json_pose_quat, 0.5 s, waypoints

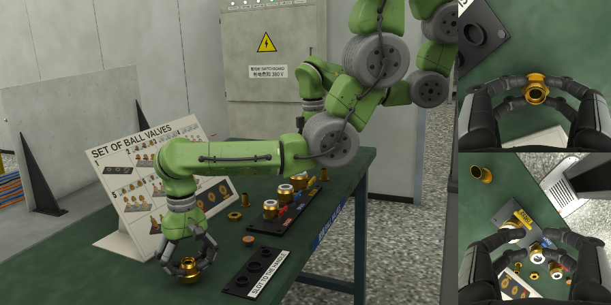R 296 -111 130, -1 0 -100, -78 62 0, 23, tips 19 -20 131, 18 19 131, -18 19 131, -18 -19 130. L 415 392 26, 0 0 -100, 58 81 0, 23, tips 18 21 130, 18 -18 130, -18 -18 130, -18 19 131. Base. Camera -83 1045 532, 48 -83 -29, -88 -48 -8
{"right": {"position": [0.296, -0.111, 0.130], "rotation": [0.003, 0.433, -0.901, -0.001], "gripper": 0.023, "thumb": [0.019, -0.020, 0.131], "index": [0.018, 0.019, 0.131], "middle": [-0.018, 0.019, 0.131], "ring": [-0.018, -0.019, 0.130]}, "left": {"position": [0.415, 0.392, 0.026], "rotation": [0.001, 0.304, 0.953, 0.000], "gripper": 0.023, "thumb": [0.018, 0.021, 0.130], "index": [0.018, -0.018, 0.130], "middle": [-0.018, -0.018, 0.130], "ring": [-0.018, 0.019, 0.131]}, "base": [0.000, 0.000, 0.000]}

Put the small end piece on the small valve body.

{"right": {"thumb": [0.019, -0.019, 0.130], "index": [0.018, 0.020, 0.131], "middle": [-0.018, 0.020, 0.131], "ring": [-0.018, -0.020, 0.131]}, "left": {"position": [0.423, 0.317, 0.105], "rotation": [-0.001, 0.002, 1.000, -0.001], "gripper": 0.008, "thumb": [0.018, 0.014, 0.126], "index": [0.018, -0.003, 0.122], "middle": [-0.018, -0.004, 0.122], "ring": [-0.018, 0.002, 0.122]}}
